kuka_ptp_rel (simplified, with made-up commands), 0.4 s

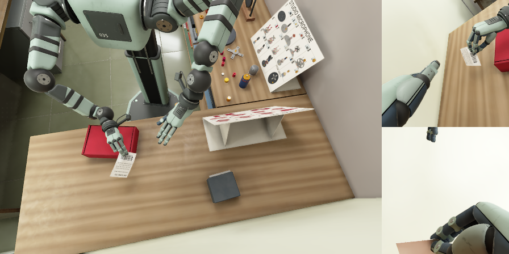R joints 76 5 36 82 -73 44 -107, 554 92 986, 71 49 -50, 41 28 86, 0, tips 13 35 103, 19 42 105, 5 44 104, -8 37 47. L joints 170 49 0 119 18 -18 -67, 457 299 1120, 1 0 -100, -82 57 -1, 24, tips 47 -87 63, 22 -118 84, 4 -129 85, -14 -122 82. Torso joints 819. Base. Camera 709 370 1754, -36 -3 -93, -11 99 2

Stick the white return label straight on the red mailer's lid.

R: PTP_REL {A1 -0.01, A2 -0.04, A3 0.03, A4 -0.07, A5 0.10, A6 0.01, A7 0.06}
R: SET_thumb({thumb_x -1.0, thumb_y -0.8, thumb_z 0.1})
L: PTP_REL {A1 -0.05, A2 0.03, A3 -0.03, A4 -0.08, A5 -0.03, A6 -0.05, A7 -0.06}
L: GRIP(24.4)
